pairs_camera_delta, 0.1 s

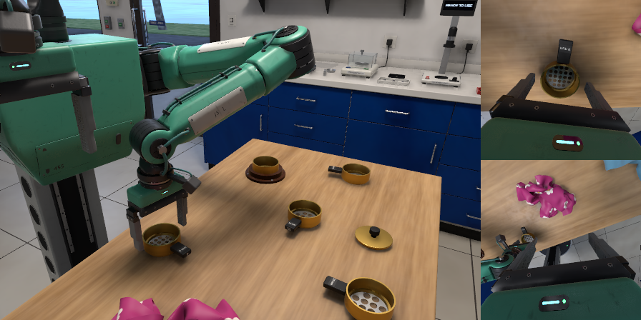R -233 -3 396, 0 90 43, -66 32 -68, 110. L -169 152 737, -2 90 43, -66 31 -68, 103. Base. Camera 497, 0 -90 -43

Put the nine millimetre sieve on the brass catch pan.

R: position x=+0 y=+0 z=+0 rotation rx=+0.0 ry=+0.0 rz=+0.1 | L: position x=+1 y=+5 z=+2 rotation rx=+0.1 ry=+0.0 rz=+0.0 grip=-9 | base forward=+0 left=+0 turn_left=+0.0
